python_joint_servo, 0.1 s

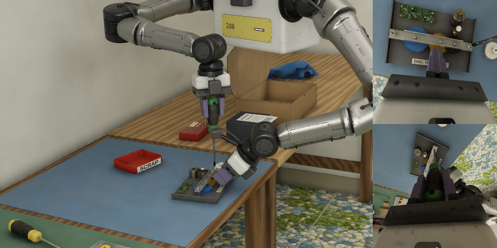R joints 84 -1 -100 104 -100 80 44, 355 126 201, 2 4 -100, -88 47 0, 33. L joints 18 56 -58 114 -123 31 -17, 396 192 34, 35 -62 -70, -88 -48 0, 0. Torso joints 391. Base. Camera 1454 1329 707, -61 -73 -31, -76 65 -5
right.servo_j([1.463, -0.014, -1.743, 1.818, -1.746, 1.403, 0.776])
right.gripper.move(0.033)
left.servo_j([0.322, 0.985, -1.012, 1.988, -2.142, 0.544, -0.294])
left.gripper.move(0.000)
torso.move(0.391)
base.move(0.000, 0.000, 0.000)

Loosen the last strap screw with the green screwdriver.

right.servo_j([1.452, -0.019, -1.729, 1.823, -1.765, 1.438, 1.283])
right.gripper.move(0.000)
left.servo_j([0.318, 0.979, -1.015, 1.982, -2.149, 0.547, -0.291])
torso.move(0.389)
